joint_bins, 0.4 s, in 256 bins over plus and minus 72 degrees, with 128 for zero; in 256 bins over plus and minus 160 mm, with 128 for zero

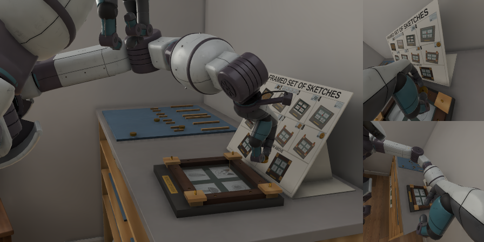R joints 140 98 -44 120 132 -103 -3, 342 -445 384, 0 0 -100, 71 71 0, 16, tips 24 32 133, 26 84 135, 8 55 93. L joints 141 -15 -97 71 75 -106 121, 717 -323 97, 1 2 -100, -77 -64 -2, 9, tips 24 -36 133, 27 -75 135, 9 -56 78. Torso joints 281. Base. Camera 167 -1109 427, 38 89 -24, 92 -39 0

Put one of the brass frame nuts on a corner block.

128 128 128 128 128 128 128 35 128 128 128 128 128 128 128 128 128 122 120 126 119 124 130 128 0 128 128 128 128 128 128 128 128 128 128 128 128 128
